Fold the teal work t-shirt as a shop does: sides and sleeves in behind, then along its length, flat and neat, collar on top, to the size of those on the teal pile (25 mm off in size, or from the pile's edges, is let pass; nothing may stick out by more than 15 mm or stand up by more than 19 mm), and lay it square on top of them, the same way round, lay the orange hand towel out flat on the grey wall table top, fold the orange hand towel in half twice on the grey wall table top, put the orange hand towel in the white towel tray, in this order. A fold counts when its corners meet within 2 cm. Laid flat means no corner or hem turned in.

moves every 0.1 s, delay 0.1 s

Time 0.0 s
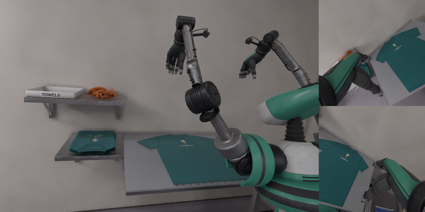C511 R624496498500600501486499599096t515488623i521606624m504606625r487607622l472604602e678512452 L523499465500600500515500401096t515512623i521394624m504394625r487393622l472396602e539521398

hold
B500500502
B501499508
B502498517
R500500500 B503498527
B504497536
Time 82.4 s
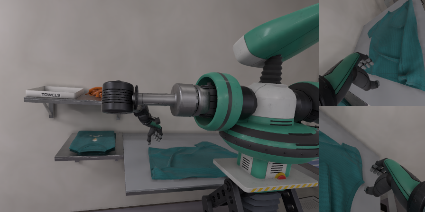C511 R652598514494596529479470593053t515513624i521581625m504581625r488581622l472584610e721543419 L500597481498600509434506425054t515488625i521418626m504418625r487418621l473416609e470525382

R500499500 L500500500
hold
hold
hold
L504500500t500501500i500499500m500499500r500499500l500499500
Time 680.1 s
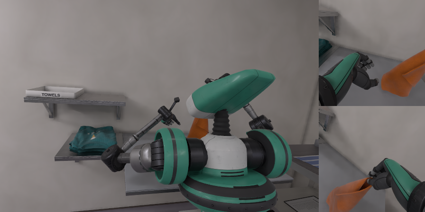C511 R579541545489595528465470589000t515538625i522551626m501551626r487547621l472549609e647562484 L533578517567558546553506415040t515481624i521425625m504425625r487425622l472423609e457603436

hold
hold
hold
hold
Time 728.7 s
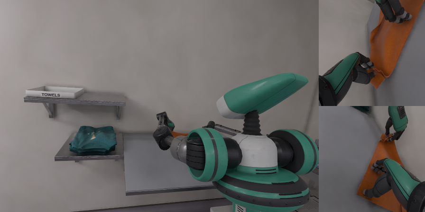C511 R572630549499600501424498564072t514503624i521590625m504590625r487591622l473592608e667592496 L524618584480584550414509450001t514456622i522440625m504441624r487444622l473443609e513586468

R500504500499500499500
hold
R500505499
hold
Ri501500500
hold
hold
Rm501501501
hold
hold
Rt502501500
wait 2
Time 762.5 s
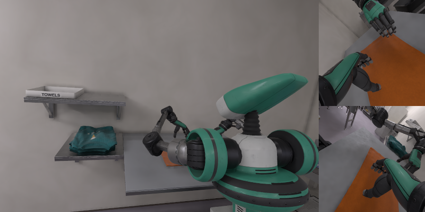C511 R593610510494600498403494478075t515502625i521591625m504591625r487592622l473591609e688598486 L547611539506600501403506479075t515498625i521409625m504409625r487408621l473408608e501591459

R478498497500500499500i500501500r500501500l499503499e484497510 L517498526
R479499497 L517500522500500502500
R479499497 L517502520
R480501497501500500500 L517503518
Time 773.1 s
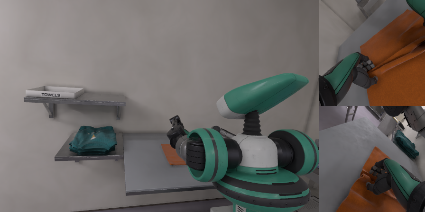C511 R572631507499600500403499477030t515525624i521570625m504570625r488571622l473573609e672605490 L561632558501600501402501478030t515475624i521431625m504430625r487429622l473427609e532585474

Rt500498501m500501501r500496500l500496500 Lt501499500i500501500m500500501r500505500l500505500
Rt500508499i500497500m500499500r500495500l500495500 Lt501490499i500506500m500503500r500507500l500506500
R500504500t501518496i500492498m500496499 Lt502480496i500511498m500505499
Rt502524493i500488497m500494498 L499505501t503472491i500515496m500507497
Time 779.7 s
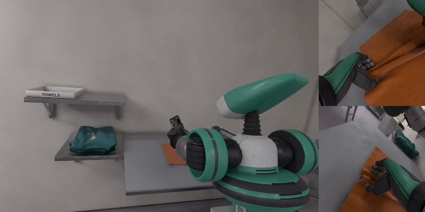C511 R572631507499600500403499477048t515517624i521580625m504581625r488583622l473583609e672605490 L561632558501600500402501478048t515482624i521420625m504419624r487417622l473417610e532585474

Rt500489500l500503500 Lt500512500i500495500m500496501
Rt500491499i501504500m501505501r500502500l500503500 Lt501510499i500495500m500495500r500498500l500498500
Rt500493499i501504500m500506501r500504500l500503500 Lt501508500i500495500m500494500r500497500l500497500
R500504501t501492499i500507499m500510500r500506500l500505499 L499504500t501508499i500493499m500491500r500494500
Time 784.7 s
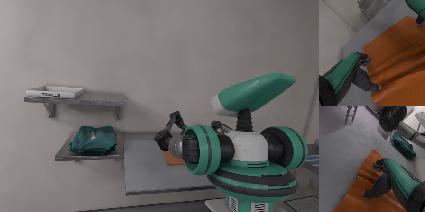C511 R573623508499600500403499477078t515500624i521593625m504593625r488594621l472595607e672604500 L560624558500600500402500478078t515500625i521407626m504407625r487406622l473406607e516593478

hold
R502499500t500501500r500499500 L498499500t500501500
R506498500500501500500t500503500i500498500m500497500r500497500l500498501 L495498499t500498500i500501500m500501500r500503500l500502501
R512496500t500505500m500498500 L490496499500501500500t501489501i500506501m500504500
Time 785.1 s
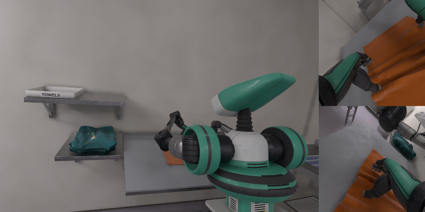C511 R573623508499600500403499477078t515500624i521593625m504593625r488594621l472595607e673603500 L560624558500600500402500478078t515500625i521407626m504407625r487406622l473406607e516593478

R517495500500502501500t500503500m500498500 L485496499500502499500t500497500i500504500m500505500r500504500l500504502
R522495500500503501500t500502500r500496500l500496501 L480496498500503499500t500498499m500505500r500504500l500504501
R526495500t500510500i500494500m500496500r500494500l500494501 L476496498t500501499i500501499m500505500r500504500l500504501
R529496501499502500500t500503500i500498500m500498500r500498500l500499500 L474496498500502500500t500498499i500503499m500505500r500504500l500505500
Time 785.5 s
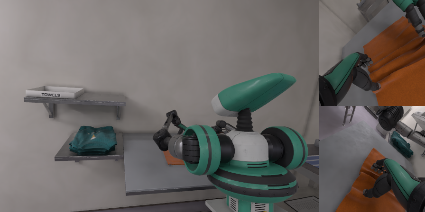C511 R581621508498600500402498481072t515504624i521591625m504591625r488589621l472590609e679603497 L553622558501600500402501481068t515495625i521411626m504412625r487411622l473411609e513592477

R530497501499502500500t500505500i500493500m500493500r500495500l500497500 L473497498t500494500i500506500m500505500r500505500l500506500
R530499500t500504500r500495500l500494500 L472499497500501500500t500495500i500506500m500505500r500505500l500505500
R529500500t500507500i500493500m500493500r500492500l500490501 L472501497t500493500i500508500m500505500r500507500l500505500
R530502501t500509500i500490500m500490500l500494500 L470503497t500490500i500505500m500505500l500505500
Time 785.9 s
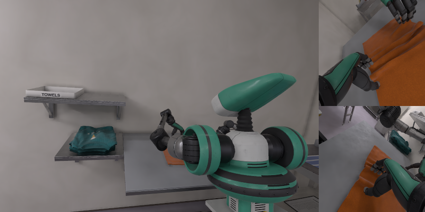C511 R593620509498600500402498482058t515511624i521583625m504584625r488583621l472584609e690601491 L542621556502600500402502482057t515490624i521417625m504418625r487417622l473417609e509591476

R531505501t500505500i500493500m500488500r500493500l500495500 L470505497t500489500i500507500m500507500r500507500l500505500
R529507500t500503500i500495500m500490500l500496500 L472507497500500500500t500491500m500505500r500505500l500505500
R525508500t500503500i500495500m500495500r500495500l500495500 L477508497t500497500i500505500m500505500r500505500l500505500
R517508500t500503500i500495500m500498500r500495500l500495500 L483509497t500497500i500505500m500505500r500505500l500505500
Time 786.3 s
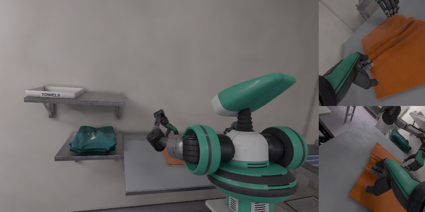C511 R604622509498600500402498482041t515518624i521575625m504572625r488576621l472577609e700598484 L531624555502600500402502482039t515479624i521425625m504425625r487424622l473423609e506591474

R510509501t500504500 L490509498t500499500i500501500m500501500
R505510500t500501500i500499500 L496510499t500491498i500504499m500502499
R503511501500501500500t500506499i500496499m500498500 L498510500t500499500i500502500m500501500
R502510500t500502500i501499500m500500501 L498510500t500496499i500503500
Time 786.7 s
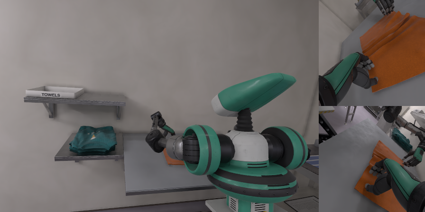C511 R608626509498600500402498482035t515521624i520571625m504571625r488571621l472573609e704596479 L527628554502600500402502482031t515474624i521429625m504428625r487429622l473427609e504593472

R501509500t500504500i500498500m500499500 L499508500t500503501i500500501
R500506499t500499500i500501500m500501500 L500506499
R500504500i500501500 L500504500
hold
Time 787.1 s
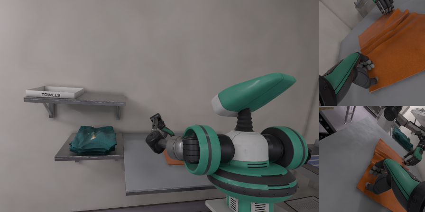C511 R609629509498600499401498483031t515524624i521569625m504570625r488571621l472573609e705597478 L527631554502600500402502483031t515476624i521430626m504429625r487429622l473427609e504594472

R500500500 L500500500t500501500
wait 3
R500500500
L500500500
R500501500 L500501500
R500502500 L500502500
hold
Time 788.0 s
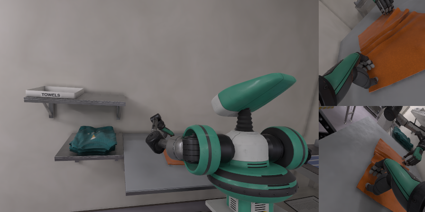C511 R609630510498600500401498483033t515523624i521570625m504571625r488571621l472573609e705597478 L527631554502600500402502482032t515477624i521430626m504429625r487429622l473427609e504594472

R500501499 L500502499
R501501500500499500500 L499502499
R503502501 L496501498500499500500m499500500
R505502502500499500500r500498500l500498500 L494501497
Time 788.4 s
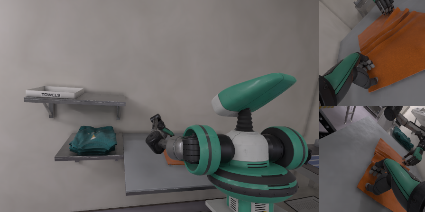C511 R609631510498600500402498482033t515523624i521570625m504571625r488571621l472573609e705597478 L527632554502600500402502482032t515477624i521430626m504430625r487429622l473427609e504595472

R506502502500499500500t500505500i500498500m500499500r500494500l500494500 L492502496500498500500
R506501502500498500500t500506499i500497499m500498499 L492502495i501500499
R506501502t500506499i500496499 L492502496500498500500
R506501502500498500500t500503500m500498500r500497500l500498500 L493502496
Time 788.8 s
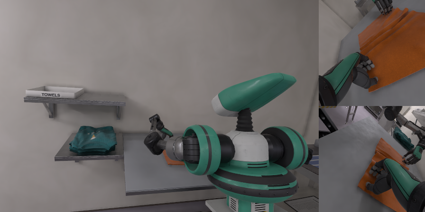C511 R611631510498600500402498481028t516527624i521569625m504570625r488567621l472568609e706596477 L524632553502600501402502480031t515476624i521430626m504430625r487429622l473427609e502596470

R506501502t500499500i500500501 L493502496499498500500
R506501502500498500500t500497501l500499500 L493502496t500502500m501500500
R506501502i500500501r500499500l500498500 L492502496500498499500t500503501i500500501
R506501503500498500500m500499500r500499500 L492502496500498499500
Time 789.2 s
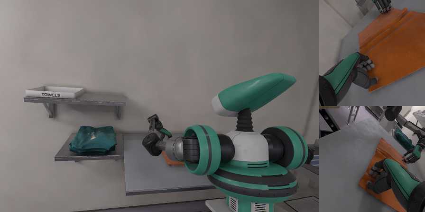C511 R613631511498600500402498478024t516529623i521568625m504568625r488564621l472566609e707596476 L522632551502600500402502478031t515475624i521430625m504430625r487429622l473427609e500596468

R506501503 L492502496500498500500
R506501502500498499500r500499500 L492502496
R507501502m500499500l500499500 L492503496499498500500
R507501503500498500500 L492503496499498500500t501503501i499501500
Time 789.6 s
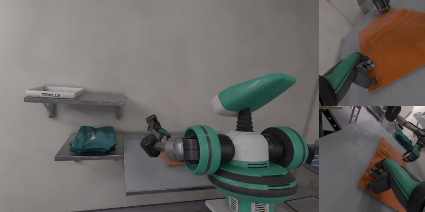C511 R616631512498600500403498476025t516528624i521567626m504568625r488563621l472565609e708595475 L519632550502600501403502476032t515476625i521429626m504430625r487429622l473427609e498597466

R506501503r500499500 L492502496t501503500
R505501502 L494502496500499500500t501504500i499501499m499500500
L496502498
L498502499
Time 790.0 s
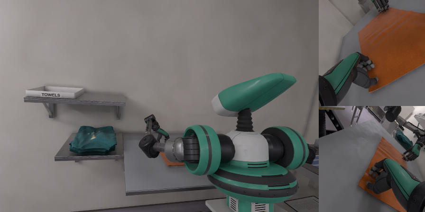C511 R618631513498600500403498474025t516528624i521567626m504568625r488562621l472564609e709594475 L517632548502600501403502474032t515477624i521430626m504430625r487429622l473427609e496598464

hold
Li501500500
hold
Rt499498501 L499501500m501500501
R500499500 L499500500i500499501
R500497500m500499500 L499497500t500502501
R500494500t500499500i500499500r500499500l500499500 L500495500
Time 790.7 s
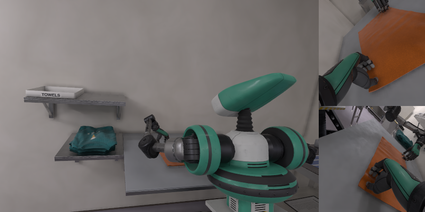C511 R618631513498600500403498474025t515527624i521567626m504567625r488562621l472564609e709594475 L516632548502600501403502474032t515477624i521430625m504430626r487429622l473427609e496598464

R499491500500499500500t500501500m500499500 L500491500
R499489500t500499500i500502500m500502500r500508500l500508500 L501489500t500499500
R497489499t500497500i500504500m500504500r500510500l500510500 L503488500t500498499m500500499
R494488499t500498500i500502500m500502500r500507500l501507500 L506489500t500499499i500499499m500499499r500499500l500498500
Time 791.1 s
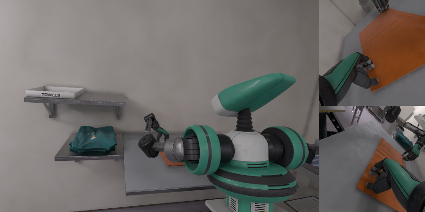C511 R618628513498600500404498474025t515527624i521567626m504567625r488562621l472564609e708594475 L516629548502600501403502474035t515479625i521429626m505430626r487429622l473427609e496597465

R487488498500501499500t500496500i500503500m500503500r500505500l501505500 L512488502499501501500
R480487498t500498500r500502500l500502500 L518488503t500502500i500498500m499497500r500498500l500497500
R472488497500502499500t500496500i500504500m500504500r500504500l500504500 L525489504499502501500r500498500
R468489497500502499500t500498500i500502500m500502500r500501500l500501500 L529490505t500503500i500497500m500497500r500497500l499497500
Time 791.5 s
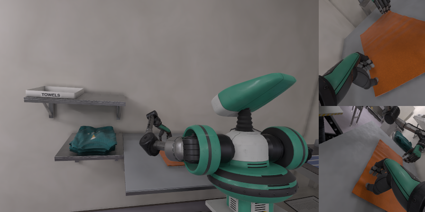C511 R613623512499600500403499474033t515523624i521571626m504571625r488571621l473573609e705595479 L521624549501600500403501475035t515478624i521428625m504429625r487428622l473425609e497595467

R466491496t500496500i500503500m500503500r500503500l500503500 L532490506500502501500i500498500
R466493496500501500500t500498500 L532492505t500502500i500498500m500498500r500498500
R467496496500501500500t500496500i500503500m500503500r500504500l500504500 L532496505t500502500i500498500m500498500r500498500l500498500
R469498496t500498500r500502500l500502500 L531499505t500503500i500497500m500497500r500497500l500498500
